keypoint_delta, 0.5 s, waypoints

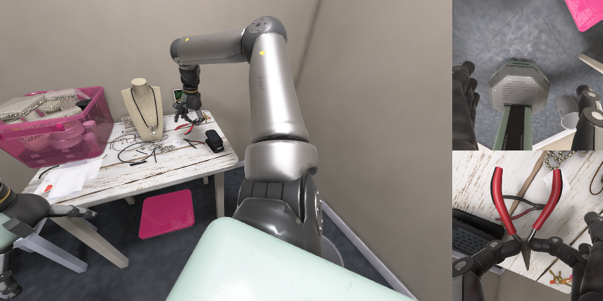R -159 368 653, -10 99 5, -87 -11 48, 8, tips 0 -16 129, 23 78 145, 0 10 131, -23 78 145. L -371 372 134, 0 100 0, 43 0 90, 126, tips 0 76 145, 23 -74 147, 0 -74 147, -23 -74 147. Camera 477, 0 63 77, 100 0 0

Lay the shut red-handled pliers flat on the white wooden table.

R476528589492499513517500517t500509496i500501500m500485491r500500500 L500500500500500500500500500
